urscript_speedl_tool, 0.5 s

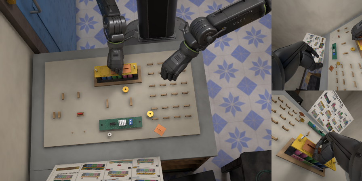R -135 1278 526, -3 100 -8, -4 -8 -100, 0, tips 15 32 90, 16 44 91, 6 38 55, -8 36 48, -18 34 44. L 53 1082 423, -10 97 -20, 79 20 58, 11, tips 12 -23 105, 13 -56 106, 5 -37 62, -8 -34 55, -18 -33 50. Base. Camera 1364, -5 95 32, 100 6 0

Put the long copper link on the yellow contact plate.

speedl(in_tool([0.000, -0.001, 0.004, 0.00, 0.00, 0.00]), a=5) # right
rq_move(255) # right
set_thumb([0.000, -0.005, 0.003]) # right
set_index([0.000, 0.005, 0.003]) # right
set_middle([0.000, 0.000, 0.000]) # right
set_ring([0.000, 0.000, 0.000]) # right
set_little([0.000, 0.000, 0.000]) # right
speedl(in_tool([0.000, 0.000, 0.000, 0.00, 0.00, 0.00]), a=5) # left
rq_move(220) # left
set_thumb([0.000, 0.000, 0.000]) # left
set_index([0.000, 0.000, 0.000]) # left
set_middle([0.000, 0.000, 0.000]) # left
set_ring([0.000, 0.000, 0.000]) # left
set_little([0.000, 0.000, 0.000]) # left
set_base([0.000, 0.000, 0.000])
